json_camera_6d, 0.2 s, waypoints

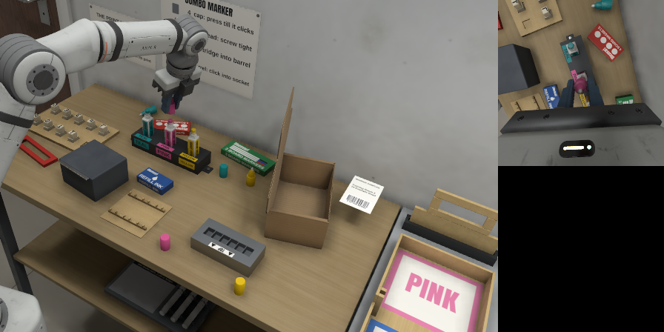R -201 -154 1216, -30 60 74, 68 -41 61, 22. Base. Camera 819, 9 -78 -63
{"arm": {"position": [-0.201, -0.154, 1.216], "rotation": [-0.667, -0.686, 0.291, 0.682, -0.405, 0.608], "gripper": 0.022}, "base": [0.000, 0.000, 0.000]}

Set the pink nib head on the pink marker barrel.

{"arm": {"position": [-0.202, -0.141, 1.231], "rotation": [-0.672, -0.683, 0.286, 0.676, -0.409, 0.613], "gripper": 0.000}, "base": [0.000, 0.000, 0.000]}
